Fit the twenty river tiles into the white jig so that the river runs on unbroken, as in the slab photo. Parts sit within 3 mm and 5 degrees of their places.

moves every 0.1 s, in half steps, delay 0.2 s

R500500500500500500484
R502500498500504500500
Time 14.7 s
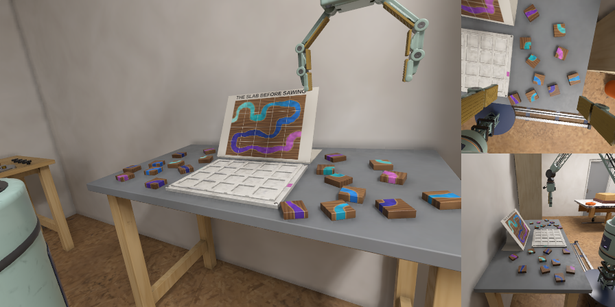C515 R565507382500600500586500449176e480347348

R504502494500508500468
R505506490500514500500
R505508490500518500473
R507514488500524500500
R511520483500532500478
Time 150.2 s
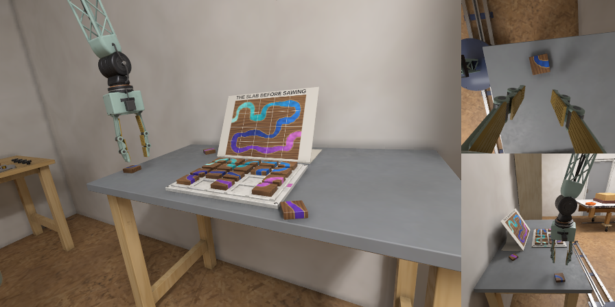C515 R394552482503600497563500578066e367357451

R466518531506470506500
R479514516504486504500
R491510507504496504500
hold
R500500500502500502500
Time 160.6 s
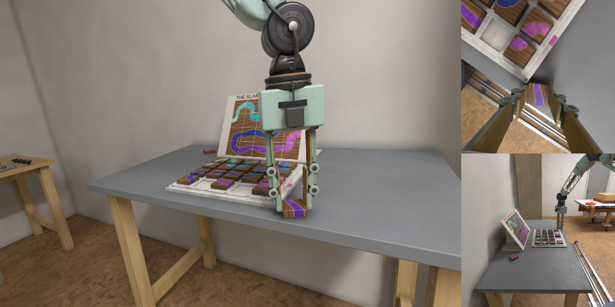C515 R527560371500600500600500494050e441394370

R457462541500554502500
R444472554500566502500
R433486561500570502500
R427496565500570504500
R427500567502568504500
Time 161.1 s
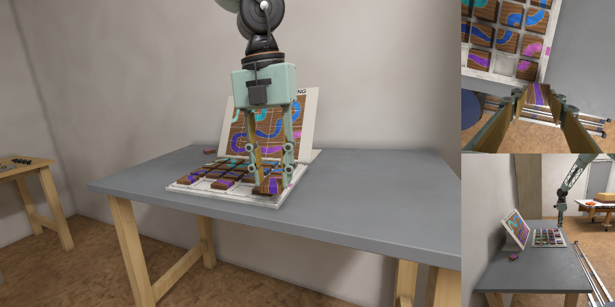C515 R514551382502600500583498444050e431381377

R427500567502568504500
R427498567502570504500
R427500567502570502500
R427500567502568504500
R427500565504566504500
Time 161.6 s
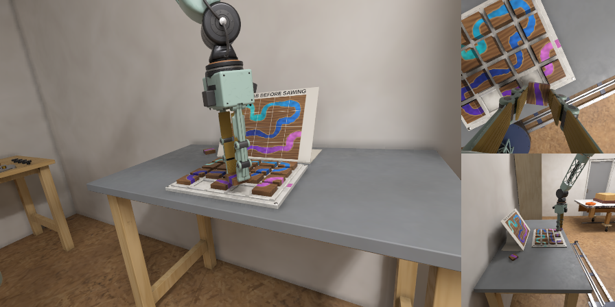C515 R494551401502600499530499405050e422372389

R433502561504568504500
R438504555502570502500
R448510548502564502500
R459516537502554502500
R472518526502538502500
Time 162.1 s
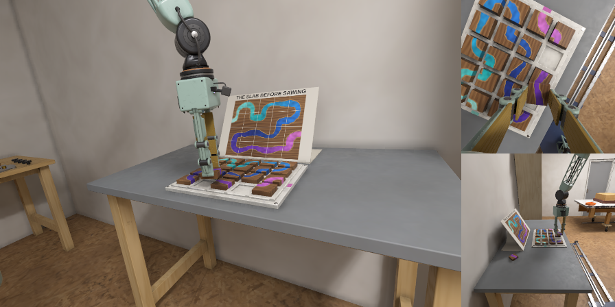C515 R476552416501600499467499406050e415367400

R485516515502520502500
R494512506502508502500
R498506502
hold
hold
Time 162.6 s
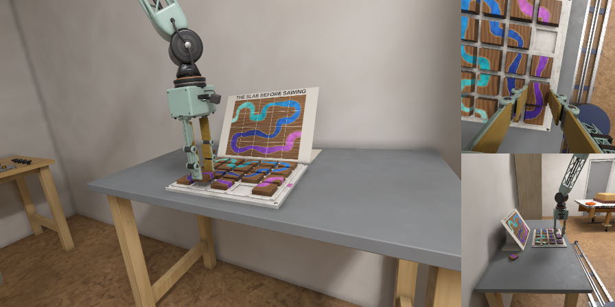C515 R471556420500600500449500414050e416369403

hold
R500512500
R500522498
R500524498
R500516500
